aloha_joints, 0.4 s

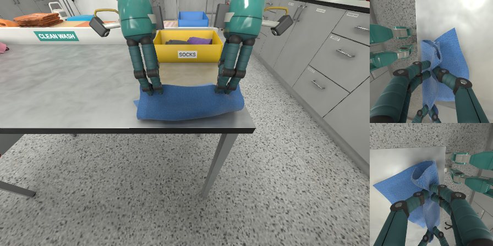R joints 104 42 -108 87 120 -62 -127, 444 -86 878, -21 11 -97, -98 0 21, 0, tips 0 -12 147, 12 4 148, -12 5 147. L joints 104 39 -108 84 122 -62 -127, 446 68 875, -22 -11 -97, 97 1 -22, 2, tips 0 11 146, 12 -9 148, -12 -8 148. Torso joints 483. Base. Head 0 48. Camera 187 0 1036, 67 0 -74, 0 -100 0
[1.811, 0.678, -1.887, 1.471, 2.134, -1.081, -2.219, 0.02, 0.000, 0.011, 0.146, 0.012, -0.009, 0.148, -0.012, -0.008, 0.148, 1.807, 0.734, -1.883, 1.523, 2.102, -1.077, -2.222, 0.00, 0.000, -0.012, 0.147, 0.012, 0.004, 0.148, -0.012, 0.005, 0.147, 0.483, 0.000, 0.000, 0.000, 0.000, 0.836]

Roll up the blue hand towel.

[1.858, 0.711, -1.882, 1.526, 2.099, -1.063, -2.176, 0.00, 0.000, -0.003, 0.140, 0.012, 0.003, 0.143, -0.012, 0.004, 0.142, 1.866, 0.763, -1.898, 1.572, 2.085, -1.049, -2.191, 0.00, 0.000, 0.003, 0.140, 0.012, -0.008, 0.142, -0.012, -0.004, 0.143, 0.483, 0.000, 0.000, 0.000, -0.001, 0.836]
